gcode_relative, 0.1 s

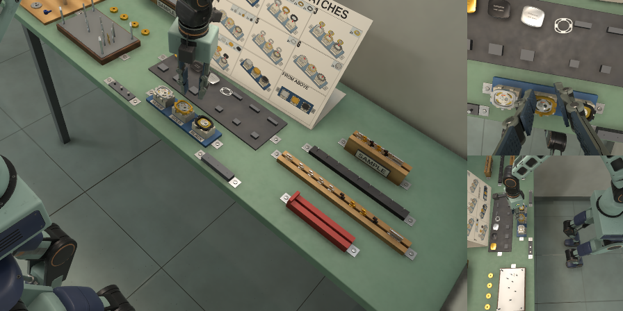R 547 0 906, 8 4 -100, 43 -90 -1, 32. Base. Camera -3 -536 1616, 51 36 -78, 67 -73 11

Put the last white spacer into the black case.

G91 G1 X17.7 Y0.0 Z-0.6 A0.3 B-1.0 C9.3 S32.4
